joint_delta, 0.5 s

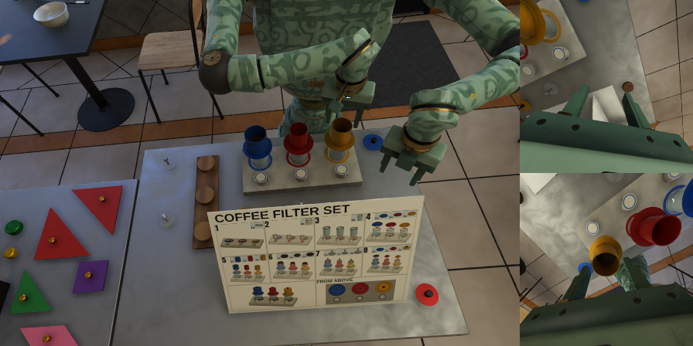R joints 89 5 -83 103 127 -121 -28, 361 46 185, 0 0 -100, -23 -97 0, 60. L joints 86 34 -77 92 122 -118 67, 514 164 175, 2 -2 -100, 50 87 0, 60. Torso joints 368. Base. Camera 912 -77 838, -51 -11 -85, -6 99 -9

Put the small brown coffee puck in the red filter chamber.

R522594532440535471465500 L372487585329308632224500 T502 B500500500
